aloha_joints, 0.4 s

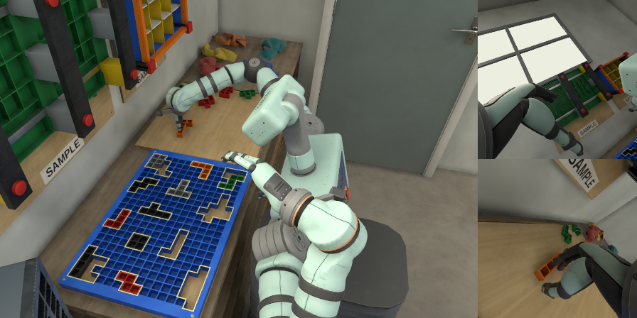R joints 119 72 -107 91 106 -100 142, 627 -359 77, -1 1 -100, 42 -91 -1, 35, tips 12 15 104, 18 63 105, 3 63 105. L joints 157 133 -36 130 156 -93 80, 197 265 474, 65 -49 -58, -63 7 -77, 81, tips 13 10 103, 18 -89 104, 3 -90 105. Torso joints 120. Base. Camera 76 763 954, 20 -73 -65, -96 -27 2
[2.736, 2.318, -0.637, 2.267, 2.721, -1.620, 1.392, 1.00, 0.013, 0.010, 0.103, 0.018, -0.089, 0.104, 0.003, -0.090, 0.105, 2.083, 1.248, -1.875, 1.590, 1.843, -1.752, 2.470, 0.44, 0.012, 0.015, 0.104, 0.018, 0.063, 0.105, 0.003, 0.063, 0.105, 0.120, 0.000, 0.000, 0.000]

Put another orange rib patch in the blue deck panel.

[2.737, 2.320, -0.640, 2.269, 2.721, -1.619, 1.390, 1.00, 0.013, 0.010, 0.103, 0.018, -0.089, 0.104, 0.003, -0.090, 0.105, 2.038, 1.302, -1.929, 1.426, 1.851, -1.717, 2.441, 0.44, 0.013, 0.015, 0.104, 0.018, 0.063, 0.105, 0.003, 0.063, 0.105, 0.121, 0.000, 0.000, 0.000]
